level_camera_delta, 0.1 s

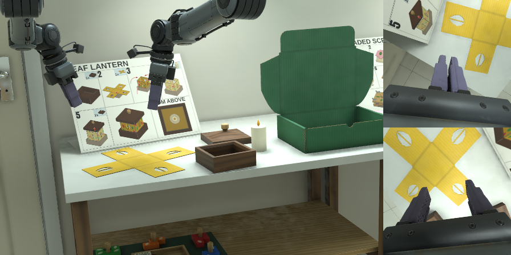R -129 315 1665, -23 97 3, 4 -2 100, 64. L -361 300 1670, 28 94 19, 59 -1 -80, 8. Base. Camera 481, -1 23 97, 100 6 0

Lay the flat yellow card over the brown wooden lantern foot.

R509489476499515506500 L494502481501502501501
